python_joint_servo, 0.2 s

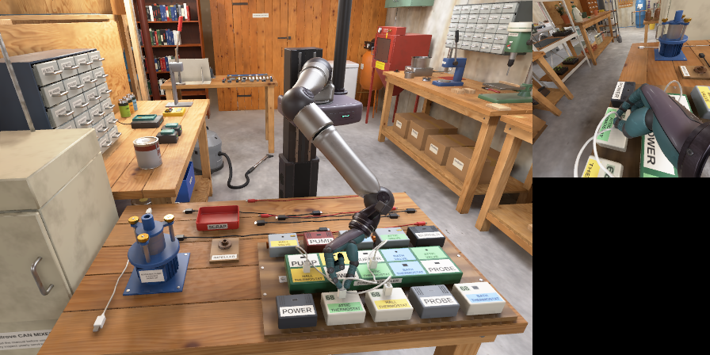R joints 31 96 52 65 44 -73 0, 718 -180 95, 66 -18 -73, -26 -97 0, 0, tips 16 38 123, 17 55 124, 6 44 64, -9 41 57, -21 41 51. Torso joints 904. Base. Camera 1221 -490 670, -87 21 -45, 25 97 -1
arm.servo_j([0.537, 1.671, 0.911, 1.126, 0.775, -1.271, -0.005])
arm.gripper.move(0.000)
arm.move_thumb(0.016, 0.038, 0.123)
arm.move_index(0.017, 0.055, 0.124)
arm.move_middle(0.006, 0.044, 0.064)
arm.move_ring(-0.009, 0.041, 0.057)
arm.move_little(-0.021, 0.041, 0.051)
torso.move(0.904)
base.move(0.000, 0.000, 0.000)

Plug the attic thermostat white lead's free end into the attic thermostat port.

arm.servo_j([0.527, 1.693, 0.904, 1.099, 0.772, -1.257, -0.005])
arm.move_thumb(0.016, 0.040, 0.123)
arm.move_index(0.017, 0.054, 0.124)
arm.move_middle(0.006, 0.044, 0.066)
arm.move_ring(-0.010, 0.042, 0.059)
arm.move_little(-0.021, 0.041, 0.053)
